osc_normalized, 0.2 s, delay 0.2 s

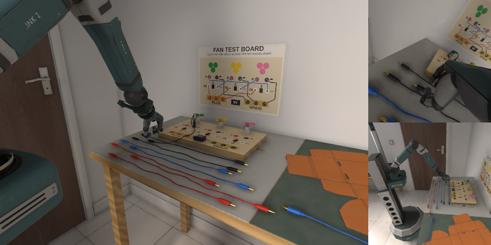R 649 -16 30, 7 20 -98, 94 -34 0, 5, tips 18 31 105, 19 59 105, 6 43 73. Base. Camera -124 -415 364, 90 30 -31, 31 -95 -3

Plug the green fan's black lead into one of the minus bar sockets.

[0.000, 0.000, 0.000, 0.000, 0.000, 0.000, 0.80, 0.000, 0.000, 0.000, 0.000, 0.000, 0.000, 0.000, 0.000, 0.000, 0.000, 0.000, 0.000]
